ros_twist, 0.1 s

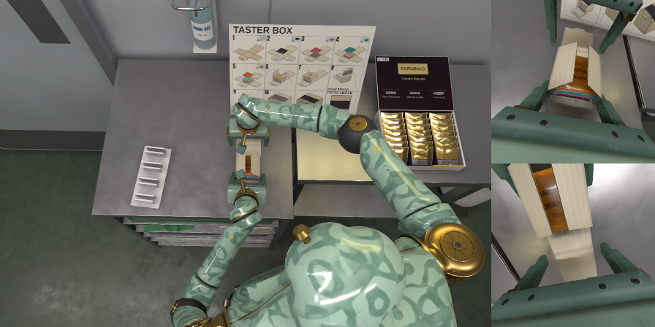R 558 -32 879, 0 0 -100, 37 93 0, 100. L 452 9 865, 68 -30 -66, -41 -91 0, 82. Base. Camera 117 144 1934, 33 -13 -93, -35 -94 0

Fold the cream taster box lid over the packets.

right_twist: {linear: {x: -0.001, y: -0.003, z: -0.053}, angular: {x: 0.03, y: -0.04, z: 0.00}}
right_gripper: {position: 0.097}
left_twist: {linear: {x: 0.000, y: 0.000, z: 0.000}, angular: {x: 0.00, y: 0.00, z: 0.00}}
left_gripper: {position: 0.078}
cmd_vel: {linear: {x: 0.000, y: 0.000}, angular: {z: 0.00}}
